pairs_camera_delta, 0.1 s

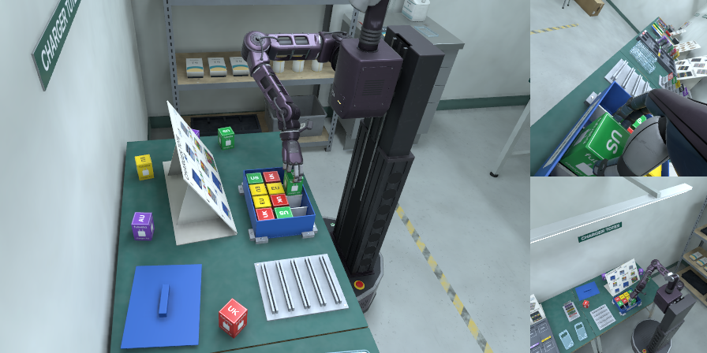R 96 -7 1357, -6 78 63, 21 63 -75, 46, tips 14 9 105, 20 67 105, 5 67 105, -9 36 47, -18 35 43. Base. Camera 998, 6 -76 -65

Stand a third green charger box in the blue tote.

position x=+0 y=+2 z=+2 grip=-15 thumb thumb_x=+2 thumb_y=+26 thumb_z=-5 index index_x=-1 index_y=-13 index_z=-2 middle middle_x=+0 middle_y=-12 middle_z=-3 ring ring_x=+0 ring_y=+0 ring_z=+0 little little_x=+0 little_y=+0 little_z=+0 | base forward=+0 left=+0 turn_left=+0.0
